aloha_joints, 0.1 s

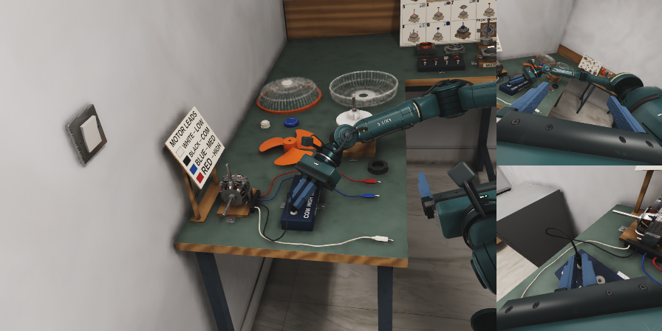R joints 53 50 -59 76 -75 32 -44, 644 -244 63, 64 59 -50, 68 -73 1, 11. L joints 37 32 -7 122 -64 74 -14, 357 81 347, -6 -99 -8, -97 4 23, 110. Torso joints 325. Base. Camera 566 686 781, 16 -83 -53, -98 -9 -16
[0.652, 0.558, -0.124, 2.134, -1.114, 1.293, -0.252, 1.00, 0.922, 0.869, -1.036, 1.325, -1.315, 0.564, -0.771, 0.10, 0.325, 0.000, 0.000, 0.000]

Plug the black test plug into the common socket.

[0.655, 0.556, -0.127, 2.129, -1.116, 1.294, -0.253, 1.00, 0.917, 0.858, -1.053, 1.305, -1.329, 0.569, -0.767, 0.00, 0.324, 0.000, 0.000, 0.000]
